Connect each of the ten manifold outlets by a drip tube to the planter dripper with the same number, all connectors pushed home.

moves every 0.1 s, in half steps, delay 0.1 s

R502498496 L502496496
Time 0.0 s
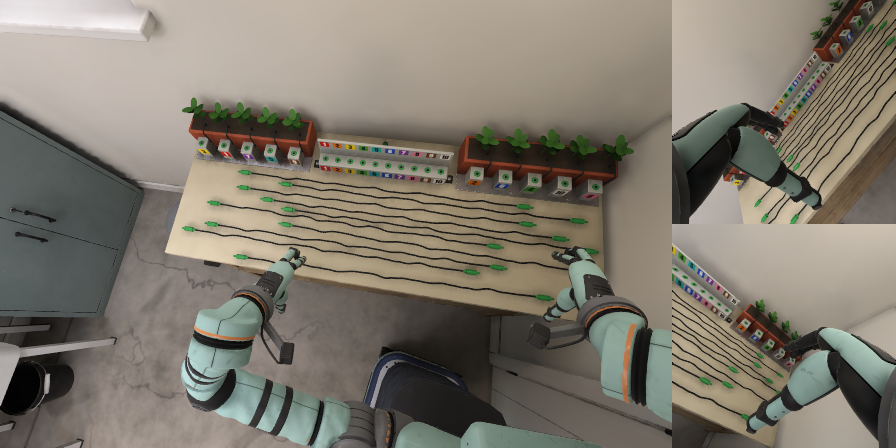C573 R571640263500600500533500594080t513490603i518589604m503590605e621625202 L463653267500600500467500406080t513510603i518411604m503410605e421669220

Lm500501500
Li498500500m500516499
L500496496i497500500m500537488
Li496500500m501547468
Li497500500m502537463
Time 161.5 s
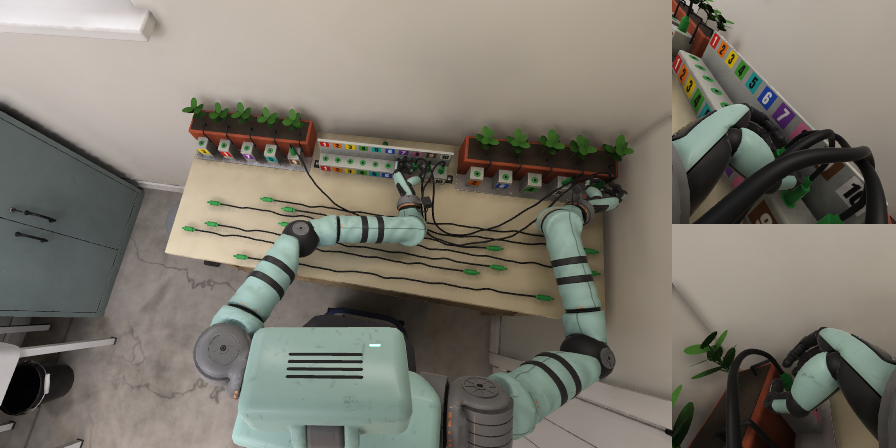C573 R648711335534531589593501464010t514523591i514556591m505536562e609698231 L534715356560510579580497440010t515477591i514444592m505463562e457693297

R488494477 L484496480
R485492466 L477494472
R486492462e513488471 L475494467500502500500
R489492473502492496500 L478492476500510500500
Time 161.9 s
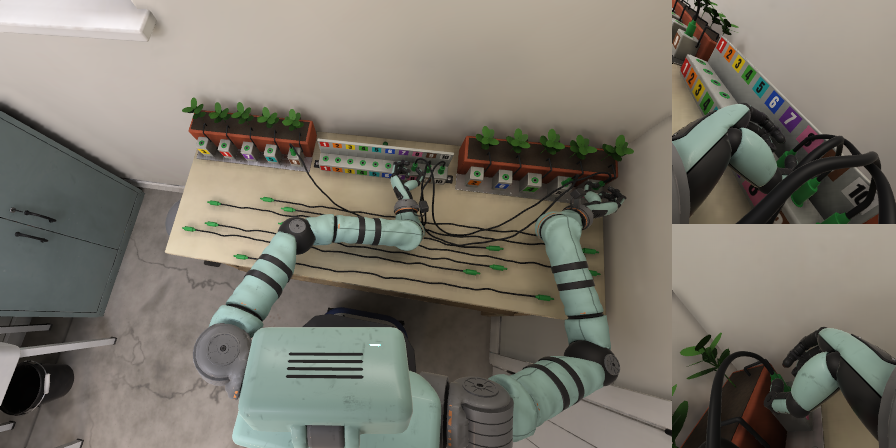C573 R645711330534531589593502464010t514523591i514556591m505536562e612697225 L530715352561510579579497439010t515477591i514444592m505463562e452692300

R493492485505482490500 L481490488502520498500
R495488489508472485500 L477488492502532498500
R493484487510464481500 L467482489502540500500e407488523
R489474489508458477500 L453474485504548502500e389474521
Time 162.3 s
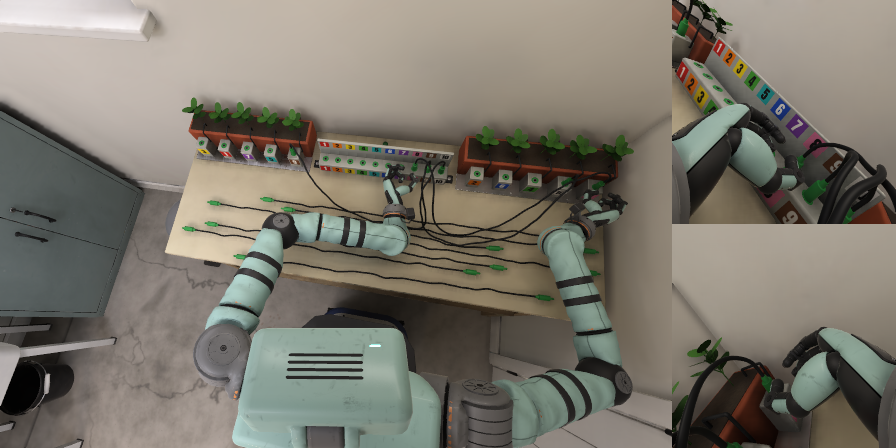C573 R644709327522525594598495479010t514523591i514556591m505536562e614695216 L526713349574510566567497426010t515477591i514444591m505463562e437691304

R486468495505456474500 L441468486506552505500e372464513
R486464501501456472500 L425462487507552509500e363450505
R483460504495456469500 L411456487509550513500e358434492
R481458506489458469500 L401454488508548519500
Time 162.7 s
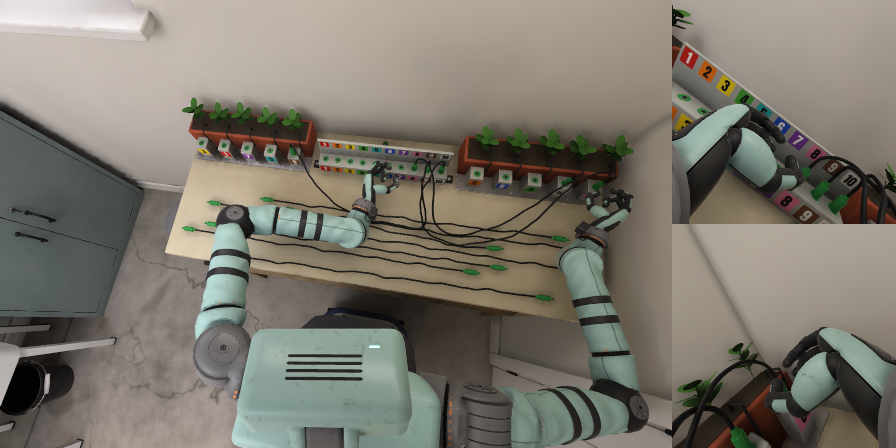C573 R640703326494522597596475511010t514523591i514556591m505536562e616689208 L513706345593512535535504406010t515477591i514444591m505463562e408680305

R481456506485460468500 L391454487510546521500
R479458506481462470500 L385456489512540525500
R478464504477464470500 L380460490511536529500
R478472500473466467500 L378468492513532531500
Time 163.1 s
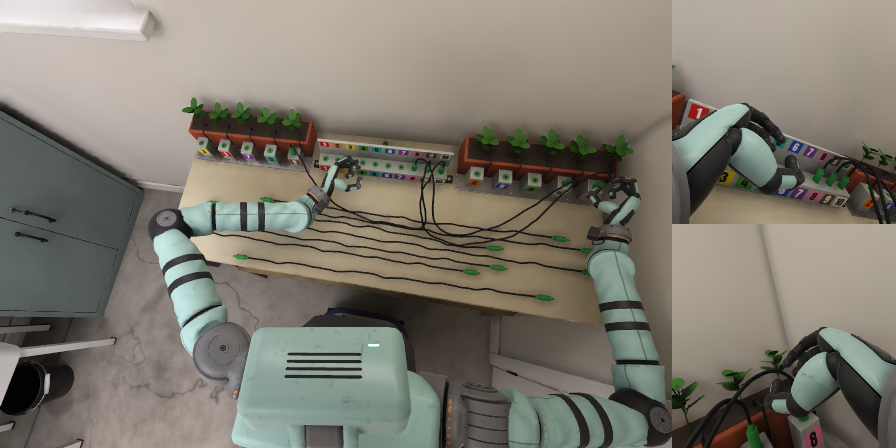C573 R636695328473538588580458543010t514523591i514556591m505536562e619677208 L490697341596528506502514401010t515477591i514444591m505463562e380663293

R479480494469470469500 L378476494513526533500
R479490488467472469500 L380488496512522539500
R480500482467472469500 L382496496514518544500
R482510474465476468500e496444504 L390506495514512546500
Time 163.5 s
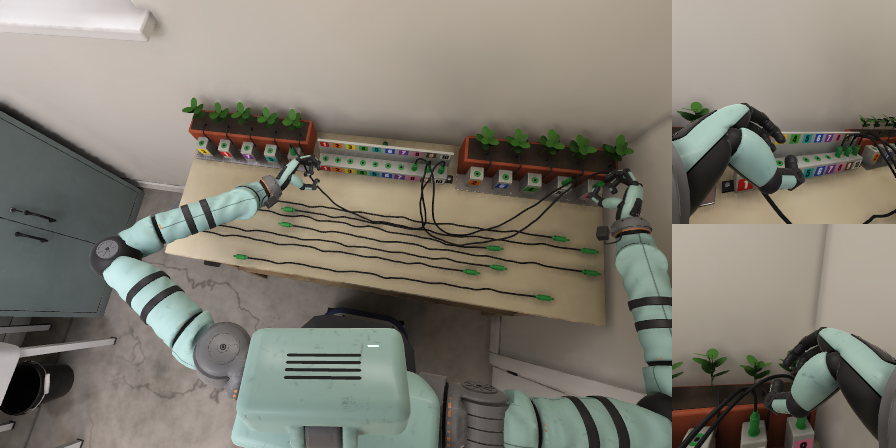C573 R631693326467564569556454569010t514523591i514556591m505536562e619661209 L463695339584553493479520404010t515477591i514444591m505463562e364656275

R483518468463478468500e494446503 L398514496514510546500
R485528464463480468500 L408522497513506550500
R486536462465482468500 L418532496511502551500
R488538463469486469500 L434534497509498549500
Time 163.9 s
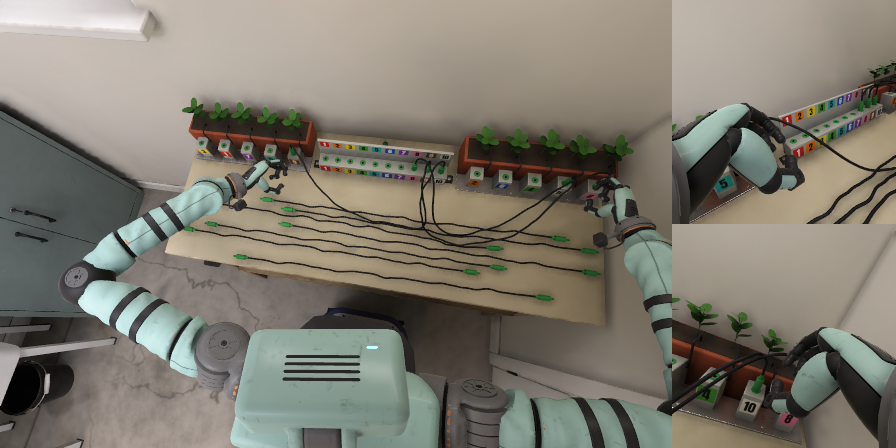C573 R628699319477587544533465588010t514523591i514556591m505536562e618651209 L441700339560580495466520408010t515477591i514444591m505463562e360649265

R489536465473490471500 L448534497510496545500
R491538467475492473500 L458536498510494545500
R491540469475494471500 L466538497507492547500
R491542469475498469500 L474540499507488549500
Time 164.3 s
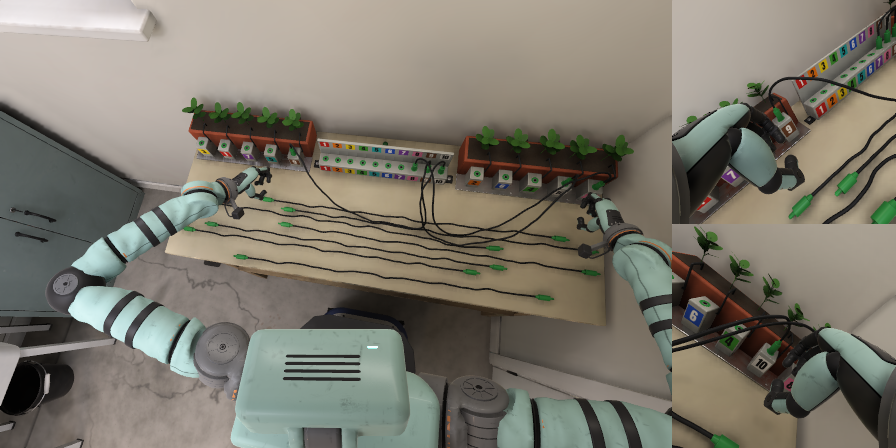C573 R626708312492596526521477595010t514523591i514556591m505536562e617649209 L430708338533594502463514408010t515477591i514444591m505463562e360647264

R493544471475500467500 L480540500507484549500
R492542477477502468500 L486538499509482549500
R494536481481504468500 L492536499507480549500
R495528487485506470500 L498530500506480543500
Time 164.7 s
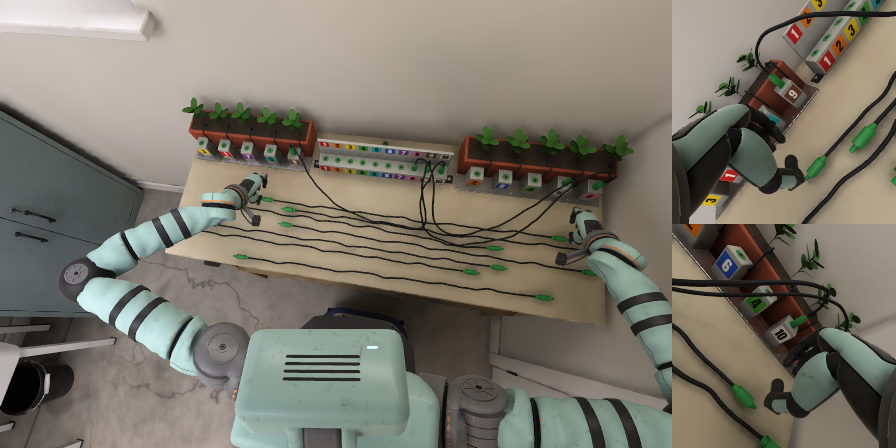C573 R625719305518598506517491598010t514523591i514556591m505536562e618652211 L424719339491599509471506404010t515477591i514444591m505463562e364653273

R495522491489506473500 L502522498504484537500
R496514496492506479500 L502514496503488528500
R496508496493504487500 L500508496502490518500
R496502496497502494500 L498504498501496510500
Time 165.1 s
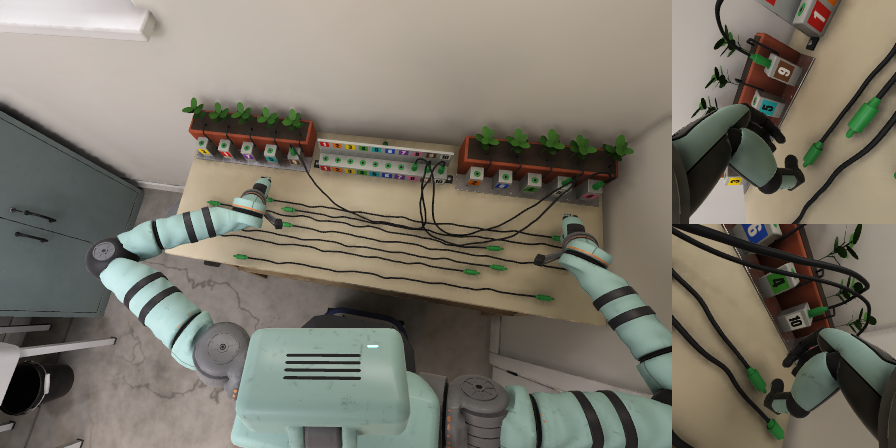C573 R625724303536593497520496598010t514523591i514556591m505536562e619657214 L423723339467594510481504402010t515477591i514444591m505463562e370657282

hold
L498498496500500500500
L500498496
hold
